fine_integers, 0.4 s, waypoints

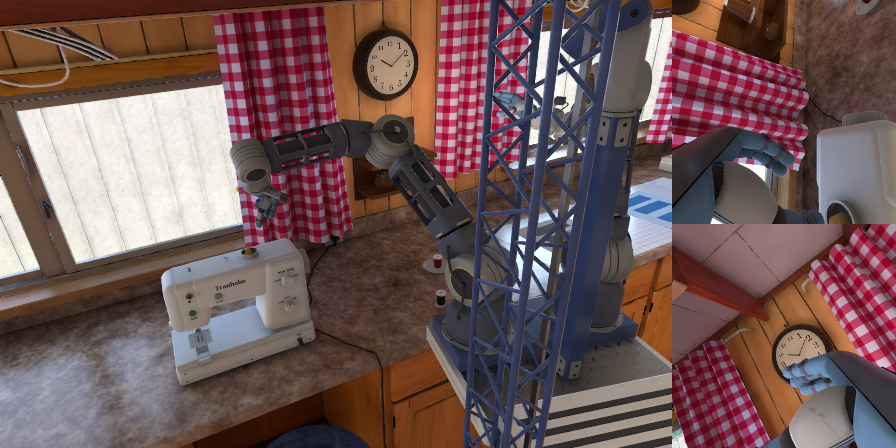R 618 -93 584, 9 99 9, 91 -11 41, 81, tips 13 -10 103, 18 89 104, 3 90 105, -11 90 102. L 469 589 398, 13 28 -95, -90 43 0, 45, tips 13 -10 105, 20 -68 105, 6 -68 106, -8 -34 56. Camera -547 540 833, 90 -12 -42, -17 -98 -8
61808,-9322,58427,-10029,-14112,-16262,8060,1251,-1033,10330,1776,8897,10428,330,8961,10529,-1056,8988,10219,46922,58936,39810,-15324,24242,2441,4485,1287,-1047,10461,1986,-6798,10511,571,-6786,10557,-817,-3378,5556

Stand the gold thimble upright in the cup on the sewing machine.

61807,-9339,58426,-10026,-14117,-16269,8060,1251,-1032,10330,1776,8897,10428,329,8961,10529,-1056,8988,10219,46783,58740,40019,-15329,24265,2429,4488,1298,-1057,10462,1988,-6776,10509,568,-6828,10573,-815,-3378,5566
